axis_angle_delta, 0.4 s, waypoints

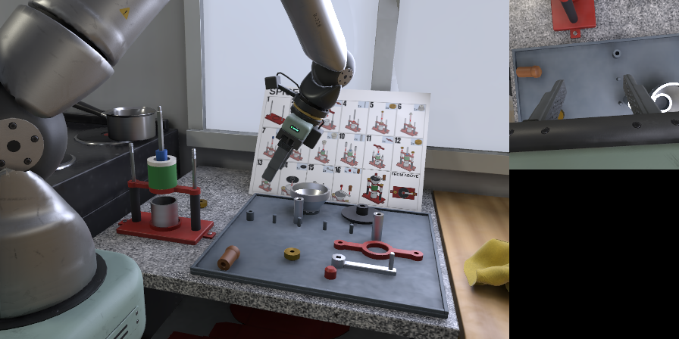R 530 -148 149, 0 46 -89, 100 -1 0, 73. Camera -289 -352 414, 91 27 -30, 29 -96 1

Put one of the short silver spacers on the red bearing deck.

position: 2.6 -14.4 -2.2; rotation: -0.94 -0.23 -0.26 0.1
